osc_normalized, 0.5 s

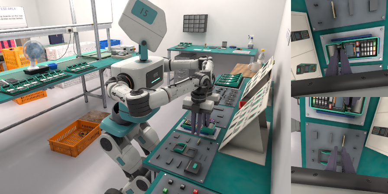R 443 -159 830, 0 0 -100, 100 -1 0, 13. L 456 -8 804, 10 0 -99, -99 2 -10, 7. Base. Camera 659 -983 1361, -47 79 -39, 87 50 -3

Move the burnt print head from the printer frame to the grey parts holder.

[0.012, 0.183, -0.007, 0.000, 0.000, 0.000, 0.75, 0.007, 0.065, 0.205, 0.000, 0.000, 0.000, 0.91, 0.000, 0.000, 0.000]
